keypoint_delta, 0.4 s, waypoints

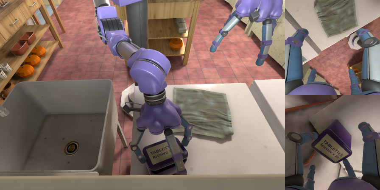R 50 511 192, 16 89 -42, 94 0 35, 126, tips 0 -75 179, 115 0 177, 0 70 179, -116 0 177. L 357 361 537, 0 100 0, -98 0 -21, 195, tips 0 110 179, 110 0 179, 0 -110 179, -110 0 179. Camera 643, -3 77 64, 100 4 0

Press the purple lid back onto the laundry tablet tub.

R502502494514500505486500494t500510499i501500500m500485498r500500500 L500500500
